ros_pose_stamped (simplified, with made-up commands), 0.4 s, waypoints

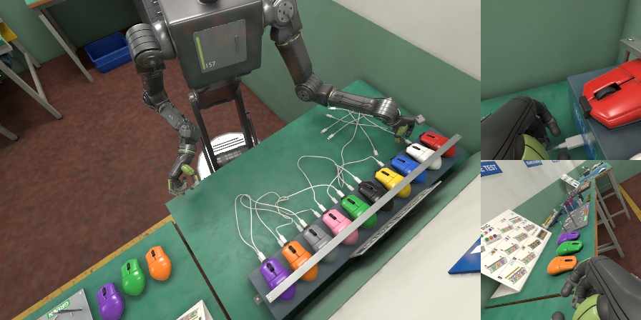R 408 -259 105, 92 16 -35, 17 -99 -1, 10, tips 17 29 107, 18 65 108, 6 43 74, -10 40 66, -22 39 59. L 483 603 36, 47 14 -87, 31 -95 1, 11, tips 18 -29 106, 17 -65 107, 7 -44 74, -10 -40 66, -21 -39 60. Base. Camera 754 -159 855, -47 13 -87, 35 93 -5
right_pose: {position: {x: 0.4081, y: -0.2591, z: 0.1052}, orientation: {x: -0.819, y: -0.068, z: -0.567, w: 0.053}}
right_gripper: {position: 0.0100}
right_thumb: {thumb_x: 0.0175, thumb_y: 0.0291, thumb_z: 0.1066}
right_index: {index_x: 0.0176, index_y: 0.0648, index_z: 0.1077}
right_middle: {middle_x: 0.0058, middle_y: 0.0432, middle_z: 0.0737}
right_ring: {ring_x: -0.0100, ring_y: 0.0398, ring_z: 0.0664}
right_little: {little_x: -0.0215, little_y: 0.0387, little_z: 0.0595}
left_pose: {position: {x: 0.4829, y: 0.6027, z: 0.0361}, orientation: {x: -0.956, y: -0.154, z: -0.249, w: 0.032}}
left_gripper: {position: 0.0108}
left_thumb: {thumb_x: 0.0176, thumb_y: -0.0286, thumb_z: 0.1065}
left_index: {index_x: 0.0175, index_y: -0.0653, index_z: 0.1075}
left_middle: {middle_x: 0.0065, middle_y: -0.0436, middle_z: 0.0738}
left_ring: {ring_x: -0.0100, ring_y: -0.0405, ring_z: 0.0659}
left_little: {little_x: -0.0215, little_y: -0.0388, little_z: 0.0599}
base: {forward: 0.0000, left: 0.0000, turn_left: 0.000}

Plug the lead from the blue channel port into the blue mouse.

right_pose: {position: {x: 0.4080, y: -0.2592, z: 0.1053}, orientation: {x: -0.819, y: -0.068, z: -0.568, w: 0.053}}
right_gripper: {position: 0.0102}
right_thumb: {thumb_x: 0.0174, thumb_y: 0.0285, thumb_z: 0.1060}
right_index: {index_x: 0.0176, index_y: 0.0644, index_z: 0.1076}
right_middle: {middle_x: 0.0057, middle_y: 0.0433, middle_z: 0.0739}
right_ring: {ring_x: -0.0100, ring_y: 0.0398, ring_z: 0.0665}
right_little: {little_x: -0.0213, little_y: 0.0388, little_z: 0.0594}
left_pose: {position: {x: 0.4371, y: 0.5750, z: 0.0654}, orientation: {x: -0.962, y: -0.107, z: -0.248, w: 0.032}}
left_gripper: {position: 0.0101}
left_thumb: {thumb_x: 0.0176, thumb_y: -0.0294, thumb_z: 0.1062}
left_index: {index_x: 0.0172, index_y: -0.0652, index_z: 0.1071}
left_middle: {middle_x: 0.0065, middle_y: -0.0437, middle_z: 0.0740}
left_ring: {ring_x: -0.0100, ring_y: -0.0405, ring_z: 0.0663}
left_little: {little_x: -0.0211, little_y: -0.0389, little_z: 0.0599}
base: {forward: 0.0001, left: 0.0001, turn_left: 0.000}
